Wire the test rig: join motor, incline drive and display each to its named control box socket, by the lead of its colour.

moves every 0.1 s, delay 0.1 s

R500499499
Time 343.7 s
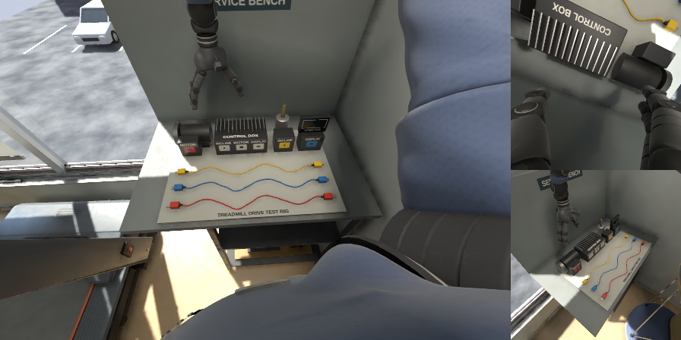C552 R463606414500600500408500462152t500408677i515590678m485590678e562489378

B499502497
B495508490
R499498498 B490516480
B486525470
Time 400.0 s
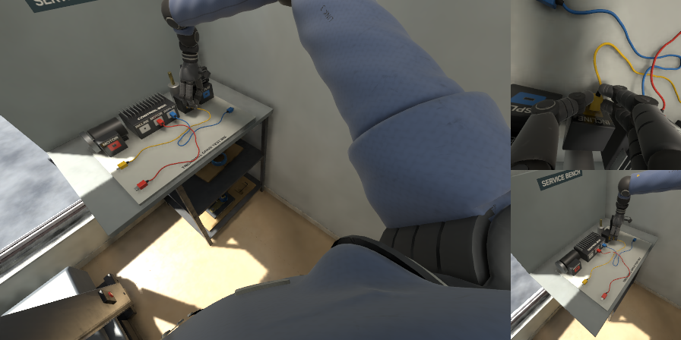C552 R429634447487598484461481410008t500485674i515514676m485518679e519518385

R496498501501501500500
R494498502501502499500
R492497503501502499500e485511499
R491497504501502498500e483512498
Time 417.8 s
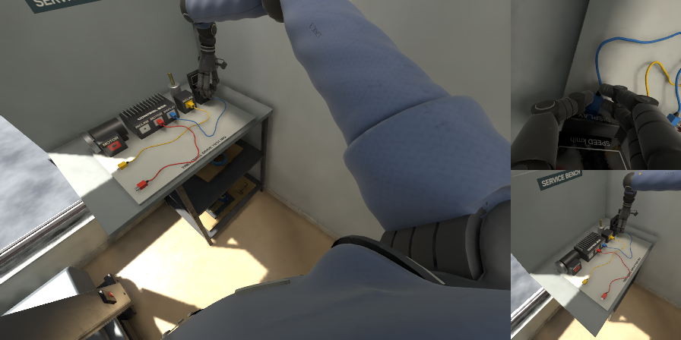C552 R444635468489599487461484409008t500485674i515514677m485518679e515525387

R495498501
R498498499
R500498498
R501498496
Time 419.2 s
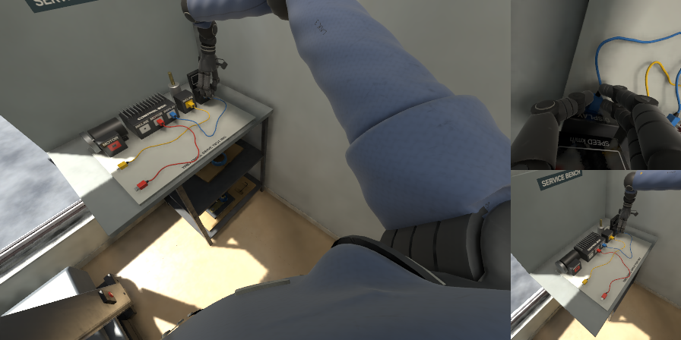C552 R444635467488599488461484409009t500485674i515514677m485518679e518524386

R499498500500500500500t500487502i500512501m500509499
Rt500486503i500512502m500509500
Ri500511502m500508500
R500499498i500504501m500503500
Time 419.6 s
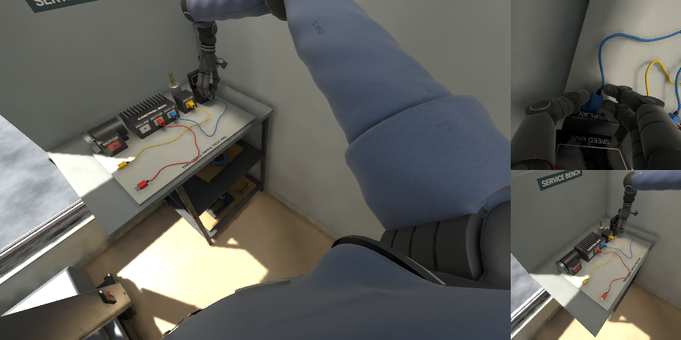C553 R444634468488599488461484409030t500473676i515525678m485526678e518524386

Ri500501500
Ri500498500m500499500
hold
R500494499t500501500
R500486499
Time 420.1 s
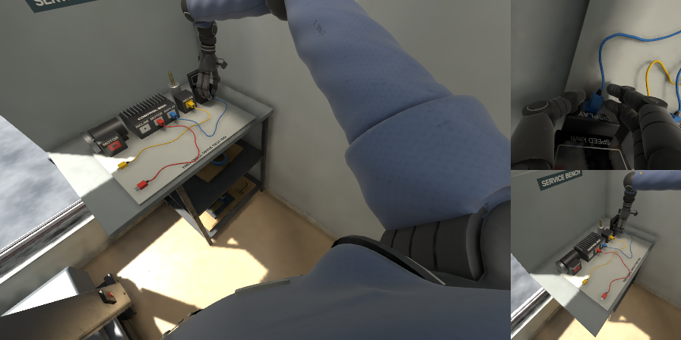C553 R444634468488599488461484409034t500470677i515527678m485527678e518524386

R498479488500497500500
R494477470501491499500
R487480455501486499500
R477487447501481499500
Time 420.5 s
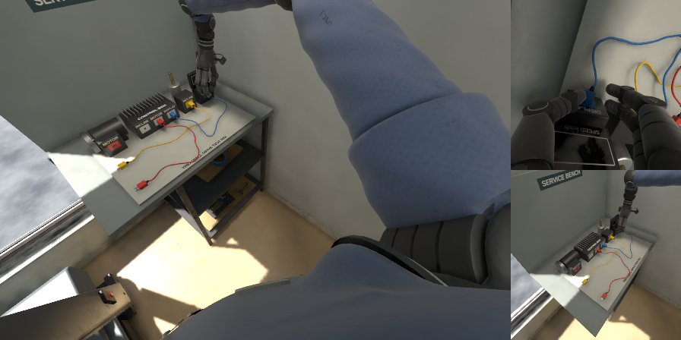C553 R443627460490599488469485406033t500471677i515527678m485527678e523515385

R470494446501480499500
R465497446501480499500t500501500e484485491
R464498446501480499500
R463497446501481500500
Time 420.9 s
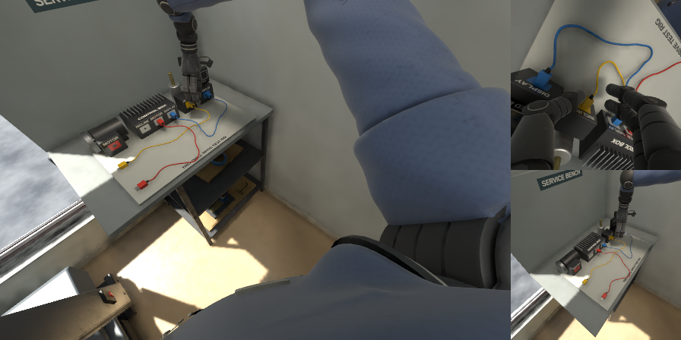C552 R430625439494599488496488401033t500472677i515527678m485527678e520506382

R463498446501481500500
R463500447501481500500
R462501447501482500500
R461502447501482500500e468494487
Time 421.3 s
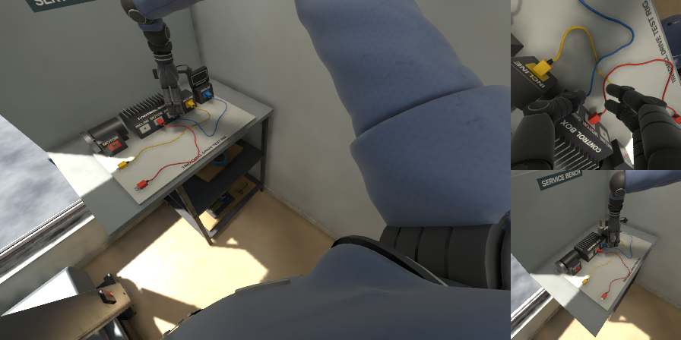C552 R415625417498599490524490403032t500472677i515527678m485527678e510502378

R461502448501481500500e466494485
R461503448502481501500e466496485
R461504448502480501500e465498484
R462504450501480501500e464499483
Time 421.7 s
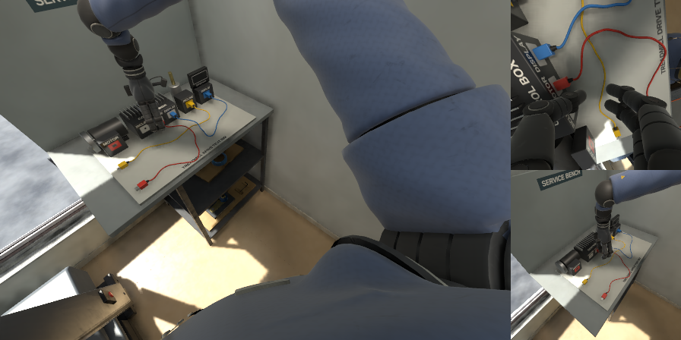C552 R399626396500600492549493413032t500472677i515527678m485527678e497499371

R461506451501479501500e462501481
R462508452502478501500e463501479
R467509457502478502500e466501480
R473508464501479502500
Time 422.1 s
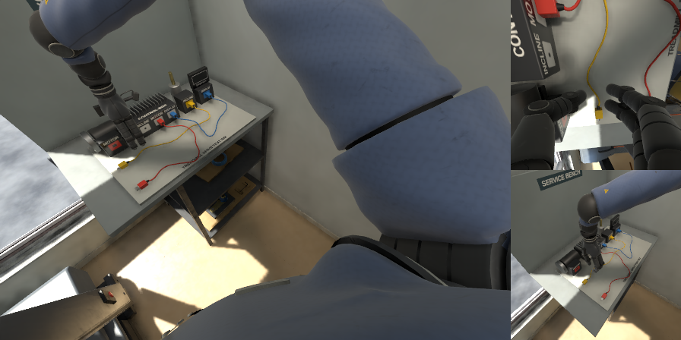C552 R383630376501600495573495432032t500472677i515527678m485527678e482497362

R482507476501483502500
R491506488501488501500
R497504495500493501500
R499501498500497501500
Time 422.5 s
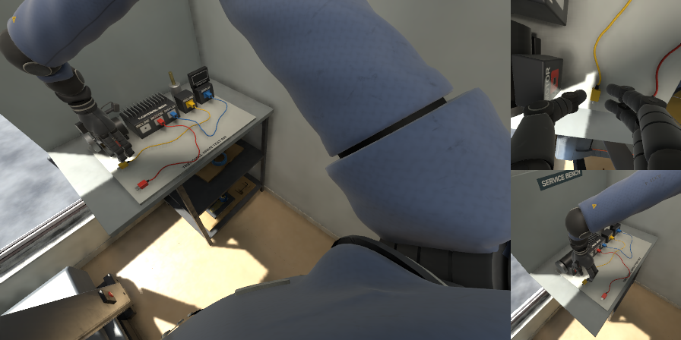C552 R377633368501600497587497450032t500472677i515527678m485527678e477497358

hold
R500499499500499500500
hold
R500499499500500500500
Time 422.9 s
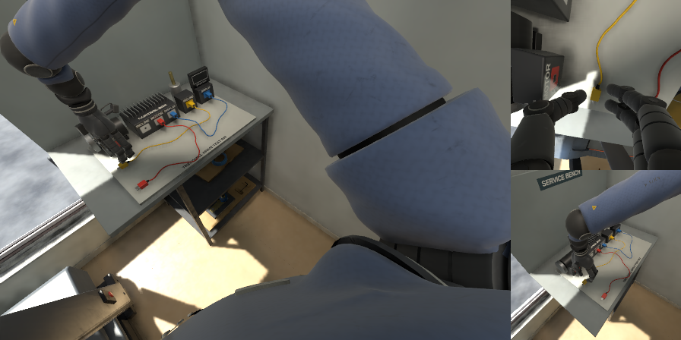C552 R377633367501600496588498452032t500472677i515527678m485527678e476497358

hold
hold
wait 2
R501499499
hold
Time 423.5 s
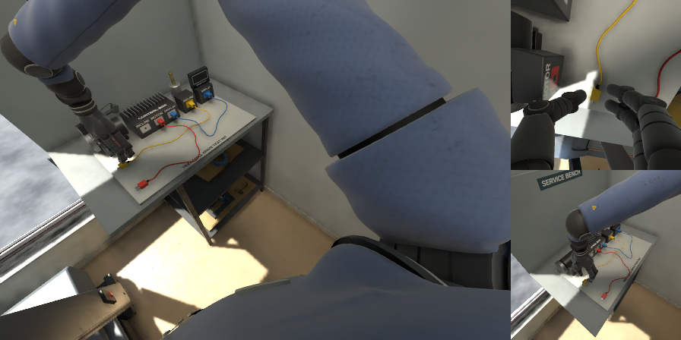C552 R377633367500600496588498452032t500472677i515527678m485527678e477497359

hold
hold
R500507499500501500500
R501514499
R501518498
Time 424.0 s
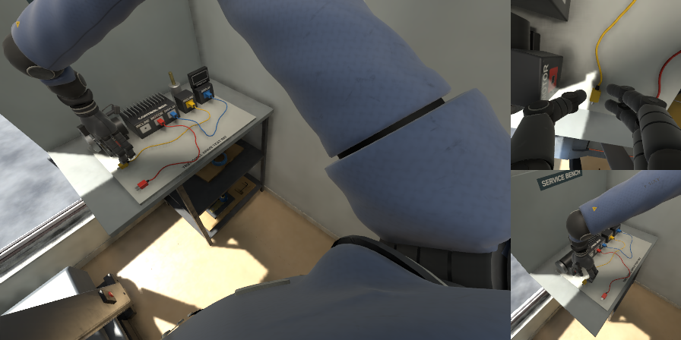C552 R377637367501600496587498451032t500472677i515527678m485527678e476500360

R500516499
R500514499
R500511499
R500506498
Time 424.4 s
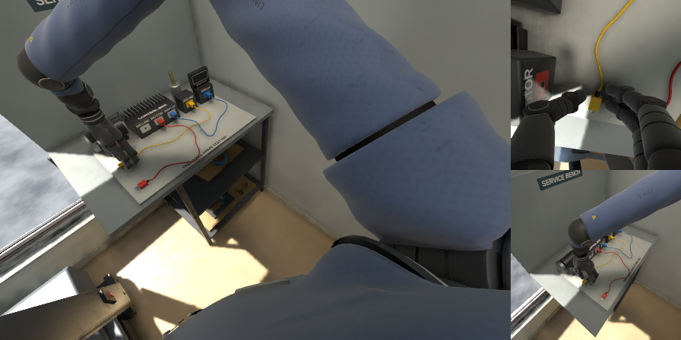C552 R377642368500600496587498451031t500473676i515527678m485527678e476503361

Rt500499500
hold
Rt500499500
Rt500503501i500496500m500496500
Rt500510501i500488500m500488500
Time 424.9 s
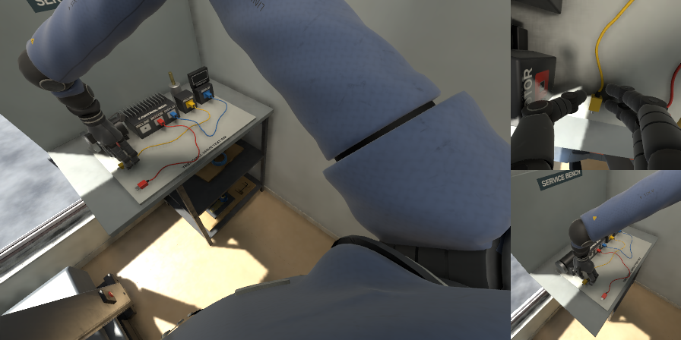C552 R377642368500600497587499451031t500473676i515526678m485526678e475503361

hold
R501506498t500512500i500489500m500490500
Rt500515495i500491497m500491497
Rt500528487i500483492m500482492
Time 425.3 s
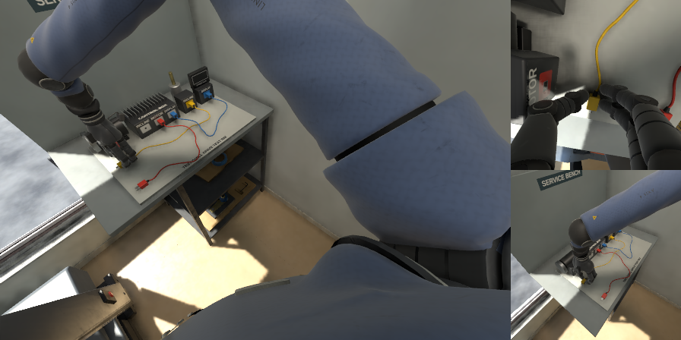C552 R376642368499600498587500451015t500477678i515515678m485515678e476503361

R504505496t500538480i500475488m500475488
R503497497i500477489
R503488498499502498500t500534483
R503481501499510498500
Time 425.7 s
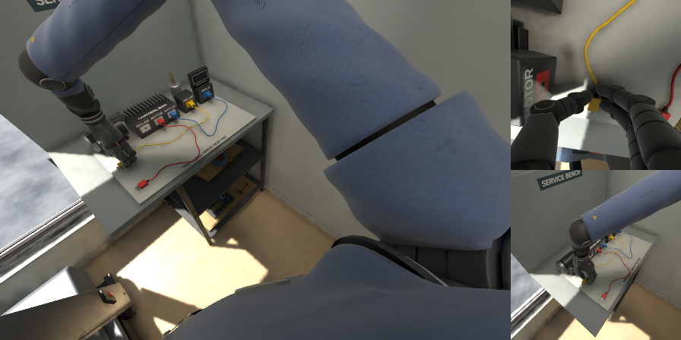C552 R377640367500600497587498450007t500484675i515510676m485517678e476502361

R505480505498519498500i500480490
R508484510497524498500t500529484i500481490
R512488515497526498500e513505511
R515490518497527498500t500528486i500482491m500474488e515507513
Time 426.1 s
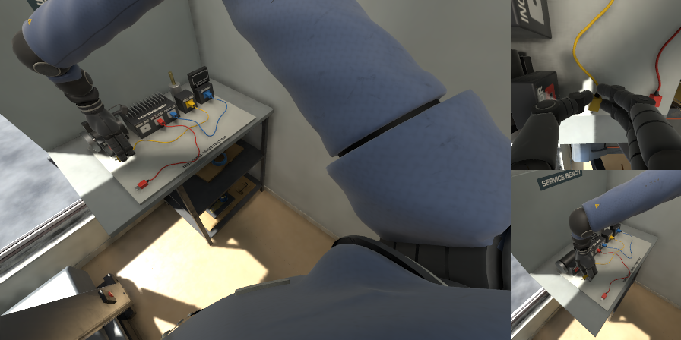C552 R380634371501600493567494426007t500484675i515510676m485517679e481502364

R516491520497527498500
R517493521497527498500
R516494522497526499500
R517496522497526499500
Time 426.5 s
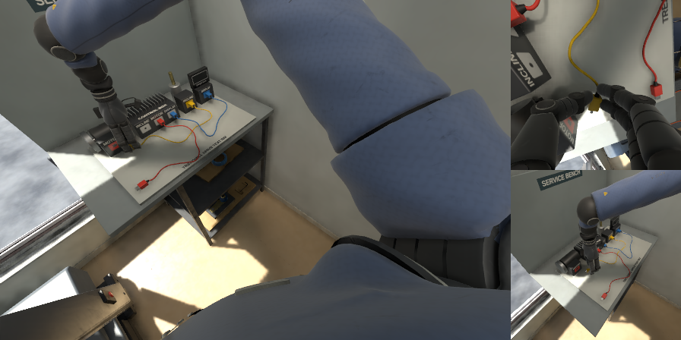C552 R387631381499599488534489406007t500484675i515510676m485517679e491506371

R517498522497526500500t500527486m500475489
R516499522497526500500i500483491
R515500522497527500500
R514501521497527500500
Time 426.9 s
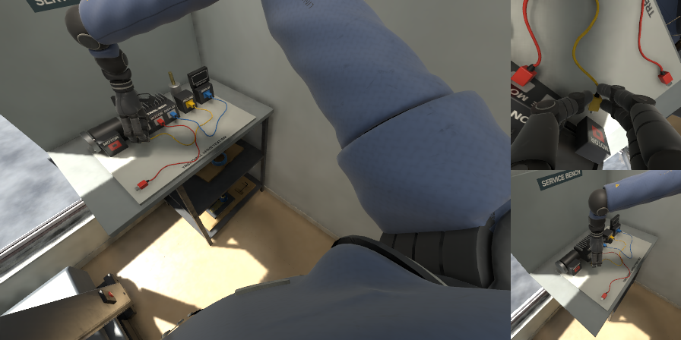C552 R394631390494599485496485401008t500484675i515511676m485517679e502512378

R512502519497525501500e522516513
R507503514498521501500
R503502509499516501500
R501502504499511501500
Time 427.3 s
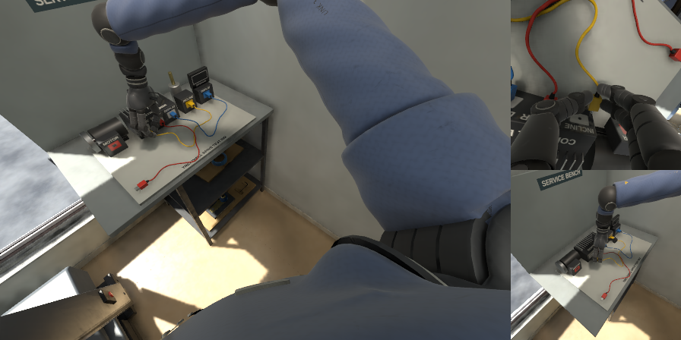C552 R397632397488598484466481408008t500484675i515511676m485517679e511518383

R500502503500507500500
R499501501500504500500
hold
hold
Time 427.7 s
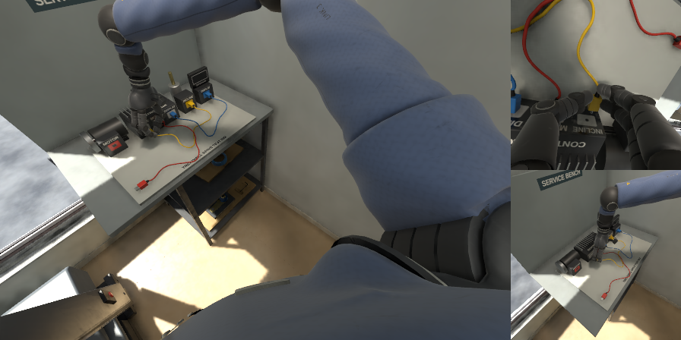C552 R397633398486598485460480411007t500484675i515510676m485517679e512520384

R500499499
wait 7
R496499501501502500500
R493499504501503500500
R493499505501503500500
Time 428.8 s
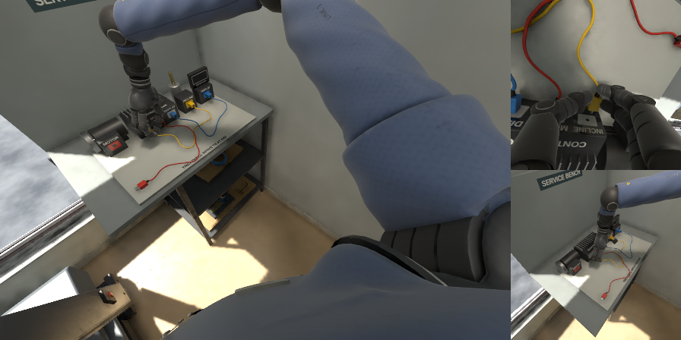C552 R396633399486598485458481411007t500484675i515510676m485517679e511520384

R494499504501502500500
R495499502
R496500500
R498500500
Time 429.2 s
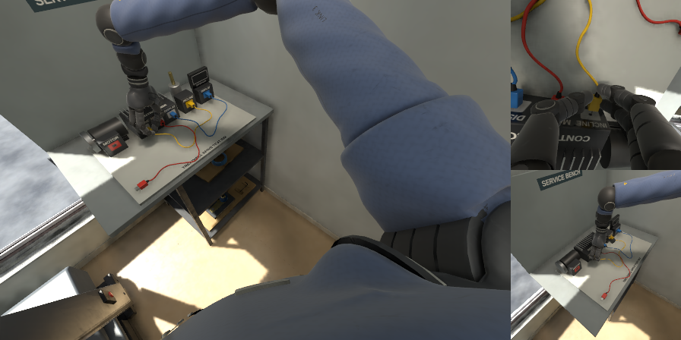C552 R394633401486598486456481412007t500484675i515510676m485517679e509521383

hold
hold
hold
R498499499
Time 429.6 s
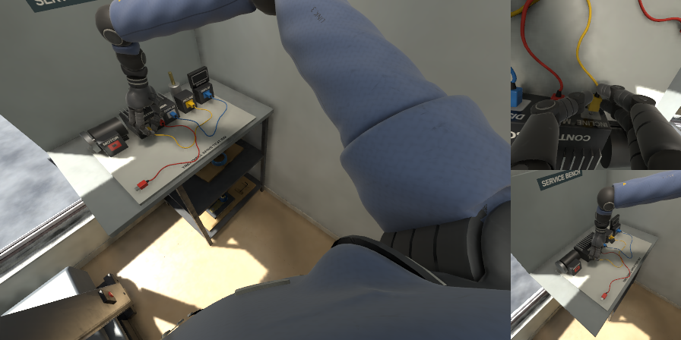C552 R394634401486598486456481412007t500484675i515510676m485517679e509521383

R497500500501501499500
R497501500
hold
R499500500
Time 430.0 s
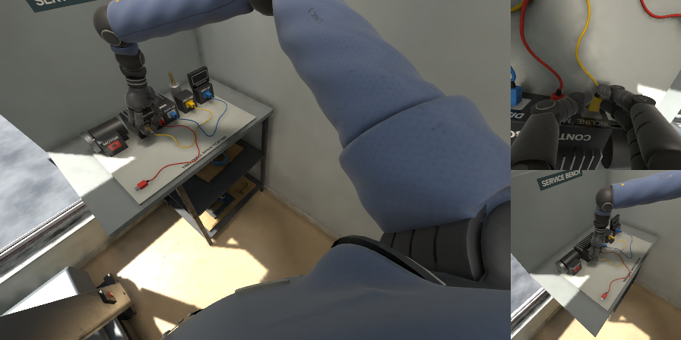C552 R393634401486598487455482412007t500484675i515510676m485517679e508521383

hold
R498499499
R497499498
R497499499
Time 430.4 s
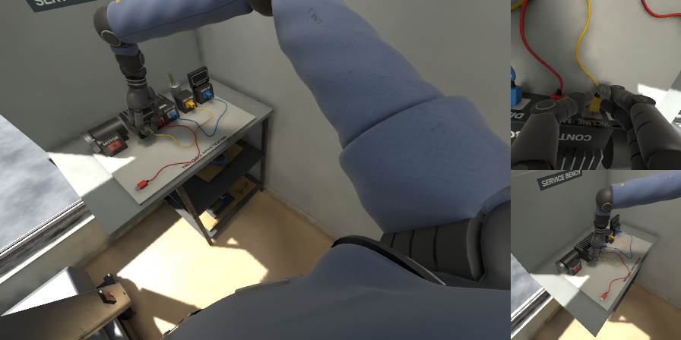C552 R393635401486598487455482412007t500484675i515510676m485518679e507521383

R497499501
R496498502
R496498502
R496498502
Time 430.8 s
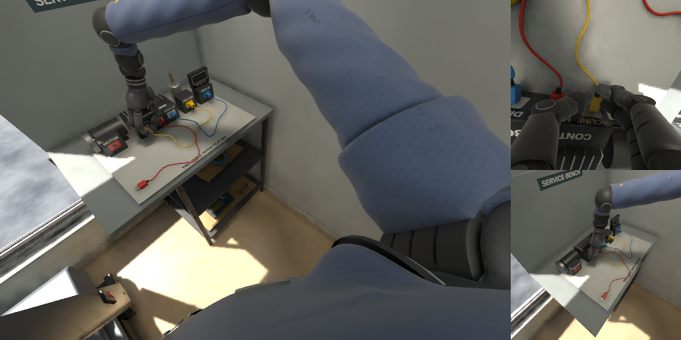C552 R392635402487598487456482412007t500484675i515510676m485518679e506521382

R497499501500500501500
hold
hold
hold
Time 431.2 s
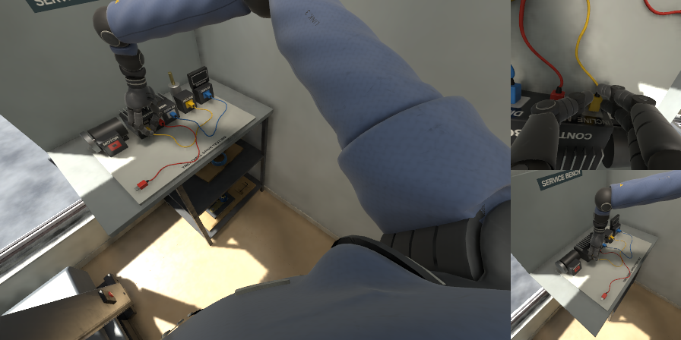C552 R392635402486598487456482412007t500485675i515510676m485518679e506522383

R495498502500500500500
R493498504499501499500
R491498506498501499500
R490498507
hold
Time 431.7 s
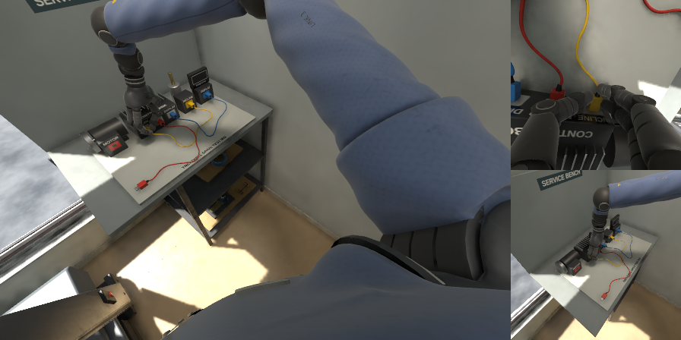C552 R390635404488598484455480413007t500485675i515511676m485518679e502523382

R494498503
R497498500
R501498498
R501498497
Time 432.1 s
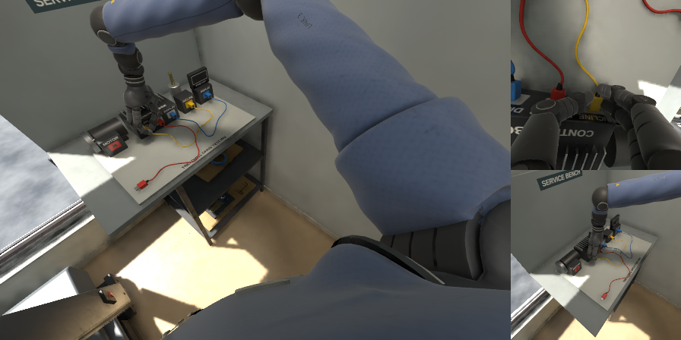C552 R391634403488598484455480413007t500485675i515511676m485518679e503522382

R500498498500500500500
R498498499
R497499500
R497499500
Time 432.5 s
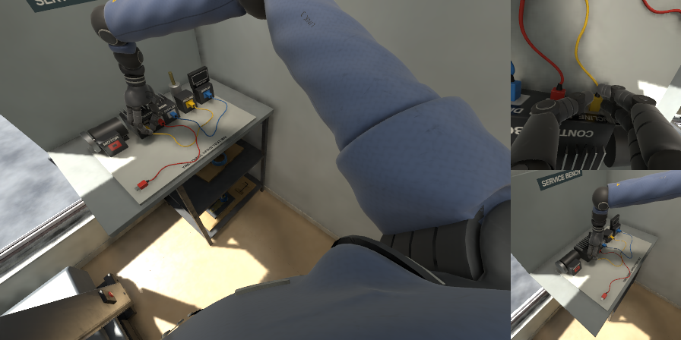C552 R391634403488598484455480413007t500485675i515511676m485518679e503522381

hold
hold
Rt500523488i500485493m500476489
Rt500509495i500497497m500489494
Rt500493500i500511501m500503498
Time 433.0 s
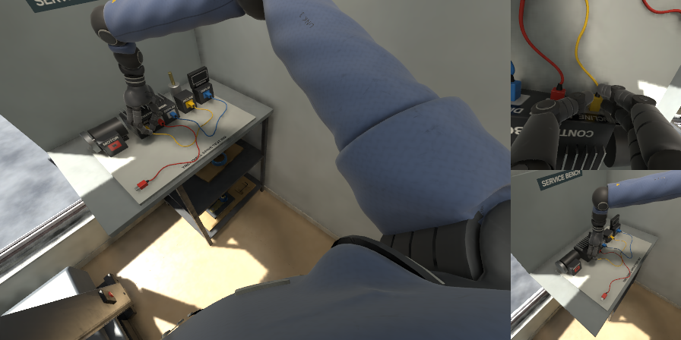C552 R391634403488598484455480413008t500485675i515511676m485519679e503522382

Rt500487502i500515502m500508499
Rt500486503i500516503m500508500
R499498499t500490502i500513502m500507500
Rt500497500i500504500m500502500
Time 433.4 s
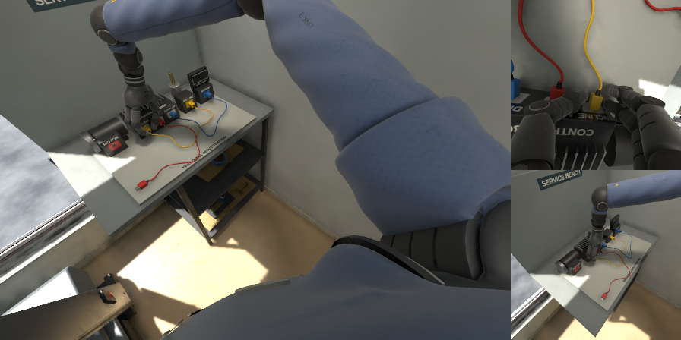C552 R391635403488598484455480413033t500471677i515527678m485527678e503522381

R500498499i500499500
Rt500501500
hold
R500494499
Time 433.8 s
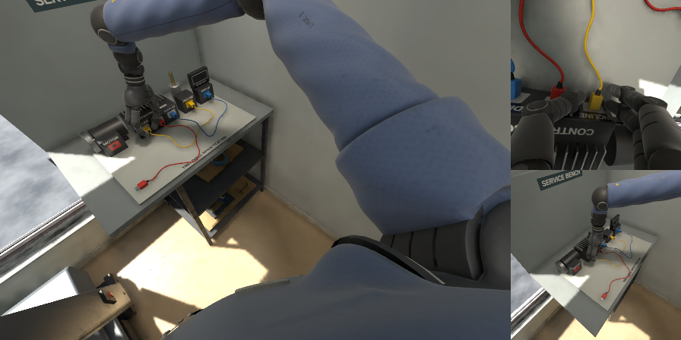C552 R390634404487598484455480413033t500472677i515527678m485527678e503522381

R500485499
R504479490501496500500
R511480475501489499500e507480497
R516485462502480499500e507476496
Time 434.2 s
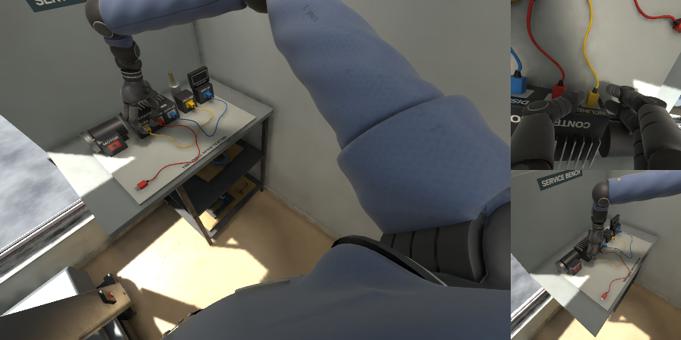C552 R393628399489598484461481410033t500472677i515526678m485527678e506517381

R515490455503473499500
R512495452503470498500
R509499451503469498500
R507500451503469499500
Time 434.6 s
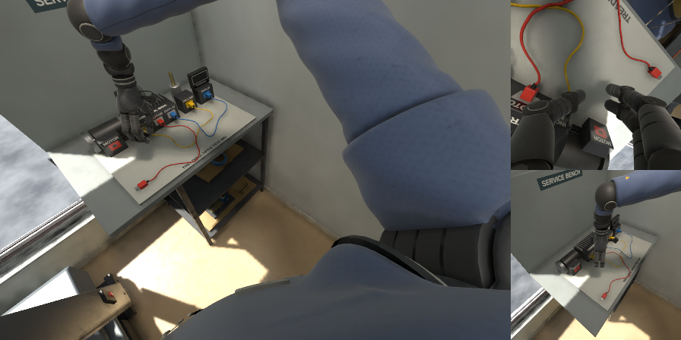C552 R398626381496599487500487401033t500472677i515526678m485527678e506507378

R507501451503469500500e490482489
R506502452503468500500e488482488
R505504453503468501500e487485488
R504506456503469501500
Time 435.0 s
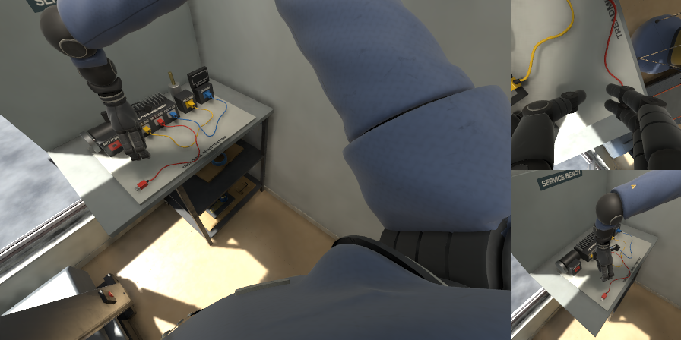C552 R401627361501600491544492411033t500472677i515526678m485527678e502499373

R504508459503468502500
R503509465502470502500
R502510474502473502500
R501508484501480502500
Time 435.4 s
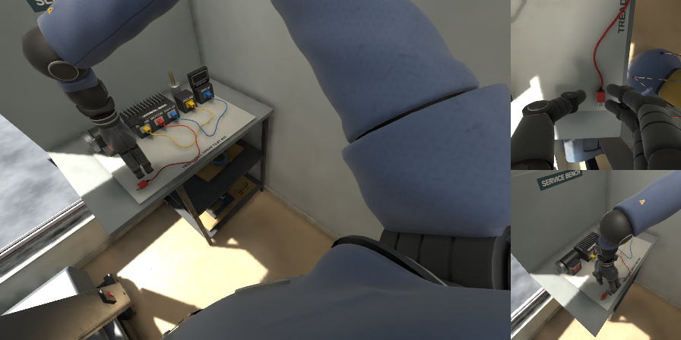C552 R403631347501600496578497437033t500472677i515526678m485527678e498495370

R500506491501486501500e495498497
R500503496500492500500e496499498
R499501498500496500500e498500499
R500500499
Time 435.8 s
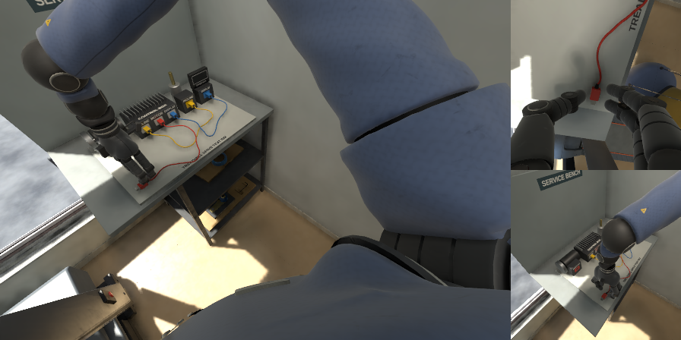C552 R403633345500600497586498449033t500472677i515526678m485527678e496494368

hold
hold
R499499499
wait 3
R500507499500499500500
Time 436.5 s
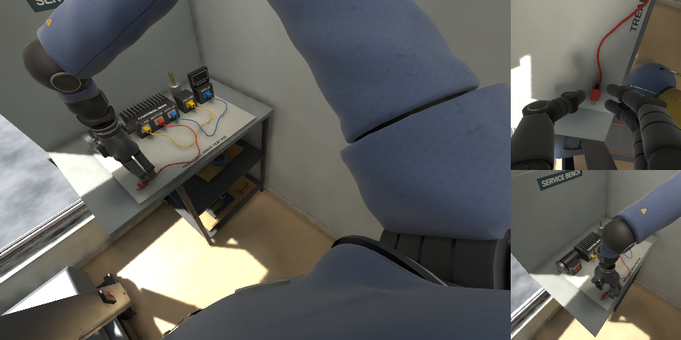C552 R403633345500600497586498449033t500472677i515526678m485527678e497494368

R500514499500498500500
R499518499
R499516499
R500515499
